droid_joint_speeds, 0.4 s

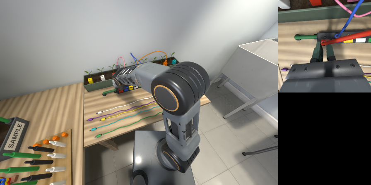R joints -41 16 111 -16 24 26, 458 313 100, 44 23 -86, 46 -89 -1, 13. Torso joints 343. Base. Head 1 53. Camera 14 168 603, 60 1 -80, 2 -100 0

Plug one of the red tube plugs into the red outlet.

[0.00, 0.02, 0.00, -0.02, -0.02, 0.01, 1.00, 0.000, 0.000, 0.000, 0.000, 0.00, 0.00]
